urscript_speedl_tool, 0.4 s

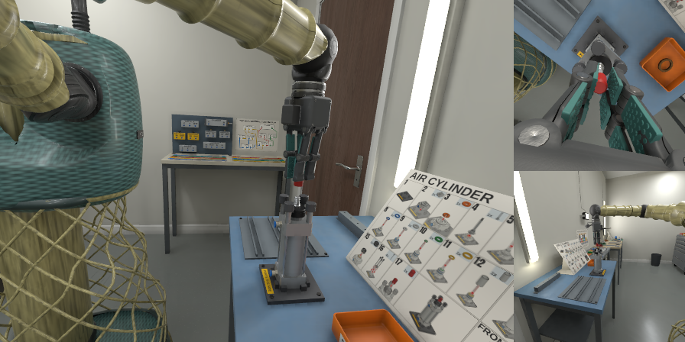R 95 103 476, -1 100 0, 53 1 -85, 14. Base. Camera 376, 1 22 97, 100 -6 0

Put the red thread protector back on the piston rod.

speedl(in_tool([-0.001, 0.000, 0.004, -0.02, 0.00, 0.00]), a=5)
rq_move(237)
set_base([0.000, 0.000, 0.000])
